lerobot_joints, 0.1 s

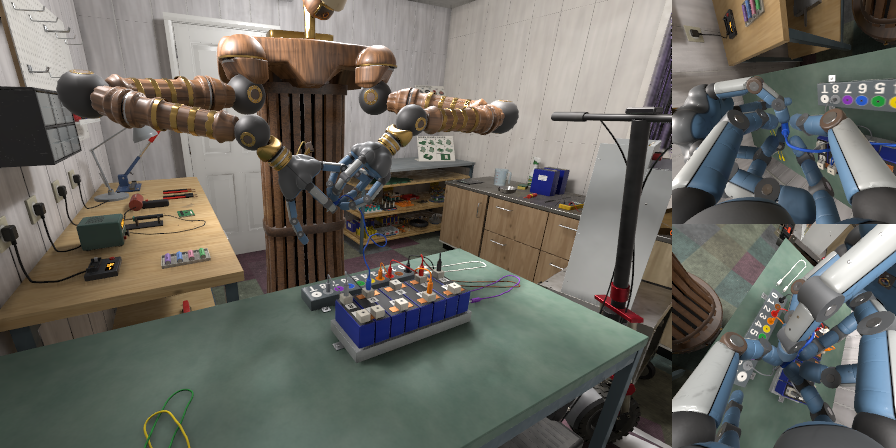R joints 66 89 -105 134 99 -38 62, 495 -74 278, 4 70 -71, 100 -6 0, 6, tips 0 -13 162, 115 0 177, 0 13 162, -116 0 177. L joints 48 83 -96 130 92 -46 28, 496 -58 306, -5 -70 -71, -67 55 -50, 30, tips 0 25 179, 25 0 178, 0 -24 179, -25 0 179. Torso joints 440. Base. Camera 1296 -360 529, -89 33 -33, 34 94 1
{"right_j1.pos": 66.5, "right_j2.pos": 89.4, "right_j3.pos": -105.1, "right_j4.pos": 134.4, "right_j5.pos": 98.6, "right_j6.pos": -38.1, "right_j7.pos": 61.7, "right_grip.pos": 3, "right_thumb_x.pos": 0.0, "right_thumb_y.pos": -13.1, "right_thumb_z.pos": 161.9, "right_index_x.pos": 115.4, "right_index_y.pos": 0.0, "right_index_z.pos": 176.6, "right_middle_x.pos": 0.0, "right_middle_y.pos": 12.7, "right_middle_z.pos": 161.7, "right_ring_x.pos": -116.1, "right_ring_y.pos": -0.1, "right_ring_z.pos": 176.6, "left_j1.pos": 48.3, "left_j2.pos": 82.6, "left_j3.pos": -96.4, "left_j4.pos": 129.8, "left_j5.pos": 91.7, "left_j6.pos": -46.1, "left_j7.pos": 28.4, "left_grip.pos": 15, "left_thumb_x.pos": 0.0, "left_thumb_y.pos": 25.2, "left_thumb_z.pos": 179.1, "left_index_x.pos": 24.6, "left_index_y.pos": -0.2, "left_index_z.pos": 178.4, "left_middle_x.pos": 0.1, "left_middle_y.pos": -24.5, "left_middle_z.pos": 178.9, "left_ring_x.pos": -24.7, "left_ring_y.pos": -0.5, "left_ring_z.pos": 179.0, "t1.pos": 440.1, "forward.pos": 0.0, "left.pos": 0.0, "turn_left.pos": 0.0}

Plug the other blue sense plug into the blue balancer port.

{"right_j1.pos": 66.2, "right_j2.pos": 89.5, "right_j3.pos": -104.7, "right_j4.pos": 134.5, "right_j5.pos": 98.5, "right_j6.pos": -38.0, "right_j7.pos": 62.1, "right_grip.pos": 0, "right_thumb_x.pos": 0.0, "right_thumb_y.pos": -4.9, "right_thumb_z.pos": 155.0, "right_index_x.pos": 115.5, "right_index_y.pos": 0.0, "right_index_z.pos": 176.5, "right_middle_x.pos": 0.0, "right_middle_y.pos": -0.9, "right_middle_z.pos": 151.0, "right_ring_x.pos": -116.8, "right_ring_y.pos": -0.1, "right_ring_z.pos": 175.9, "left_j1.pos": 48.3, "left_j2.pos": 82.6, "left_j3.pos": -96.3, "left_j4.pos": 129.8, "left_j5.pos": 91.7, "left_j6.pos": -46.1, "left_j7.pos": 28.5, "left_grip.pos": 16, "left_thumb_x.pos": 0.0, "left_thumb_y.pos": 25.1, "left_thumb_z.pos": 179.1, "left_index_x.pos": 24.5, "left_index_y.pos": -0.2, "left_index_z.pos": 178.5, "left_middle_x.pos": 0.1, "left_middle_y.pos": -24.1, "left_middle_z.pos": 178.4, "left_ring_x.pos": -24.3, "left_ring_y.pos": -0.5, "left_ring_z.pos": 178.5, "t1.pos": 440.0, "forward.pos": 0.0, "left.pos": 0.0, "turn_left.pos": 0.0}
